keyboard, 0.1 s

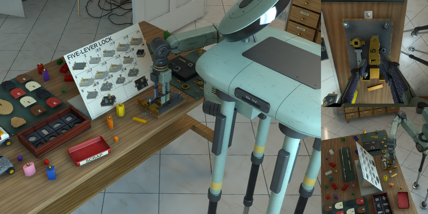R 0 1095 1445, 1 100 0, 70 -1 -71, 41. Base. Camera 1960, 0 63 78, 100 0 0

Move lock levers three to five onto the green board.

> f5
